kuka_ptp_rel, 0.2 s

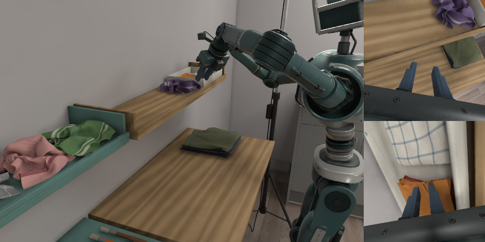R joints 68 31 -33 78 40 -90 -69, 670 -290 1203, 63 0 -77, -77 1 -63, 18. L joints 133 50 -112 109 -77 61 29, 503 155 1279, 51 -30 -81, -51 -86 0, 31. Torso joints 504. Base. Camera 109 1242 1509, 38 -86 -33, -91 -41 1

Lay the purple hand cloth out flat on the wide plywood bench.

R: PTP_REL {A1 -0.20, A2 0.18, A3 0.11, A4 0.69, A5 0.29, A6 -0.69, A7 0.35}
